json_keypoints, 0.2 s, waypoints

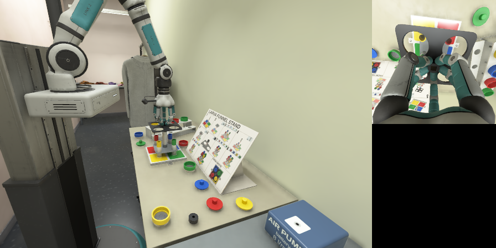R 391 178 189, 0 0 -100, 53 85 0, 20, tips 0 -18 145, 17 -6 144, 10 15 144, -11 15 145, -18 -6 144. Base. Camera 442 -684 473, 7 94 -32, 100 -7 2
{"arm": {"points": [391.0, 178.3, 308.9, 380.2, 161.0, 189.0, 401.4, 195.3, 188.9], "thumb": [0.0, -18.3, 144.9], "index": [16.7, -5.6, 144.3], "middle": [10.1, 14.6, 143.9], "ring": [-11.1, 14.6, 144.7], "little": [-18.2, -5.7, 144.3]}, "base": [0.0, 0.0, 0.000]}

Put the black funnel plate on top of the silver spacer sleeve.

{"arm": {"points": [390.1, 178.6, 303.9, 383.2, 167.5, 183.9, 396.7, 189.3, 183.9], "thumb": [0.0, -6.7, 138.9], "index": [0.8, -1.5, 134.5], "middle": [1.6, 2.8, 136.0], "ring": [-1.8, -0.1, 134.7], "little": [-3.3, -0.8, 135.4]}, "base": [0.0, -0.1, 0.000]}
